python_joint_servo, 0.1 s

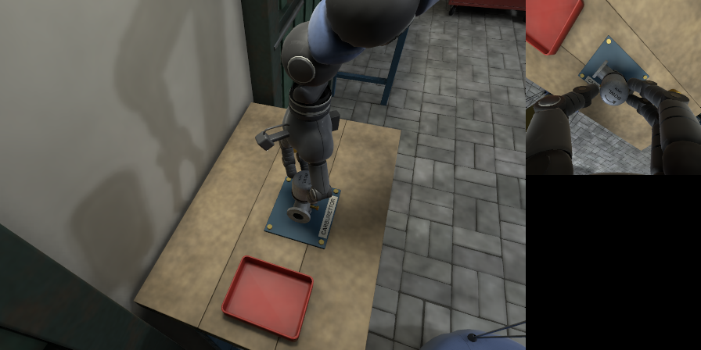R joints 143 13 -137 108 -45 39 -135, 715 -44 112, 0 0 -100, 70 -71 0, 47, tips 0 -36 177, 15 33 179, -15 33 178. Torso joints 512. Camera 589 300 599, 33 -52 -79, -89 -45 -8
arm.servo_j([2.492, 0.229, -2.398, 1.892, -0.780, 0.679, -2.360])
arm.gripper.move(0.047)
arm.move_thumb(0.000, -0.036, 0.177)
arm.move_index(0.015, 0.033, 0.179)
arm.move_middle(-0.015, 0.033, 0.178)
torso.move(0.512)

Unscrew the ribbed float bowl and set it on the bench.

arm.servo_j([2.440, 0.267, -2.316, 1.879, -0.896, 0.661, -2.070])
arm.gripper.move(0.054)
arm.move_thumb(0.000, -0.040, 0.177)
arm.move_index(0.015, 0.038, 0.179)
arm.move_middle(-0.015, 0.037, 0.178)
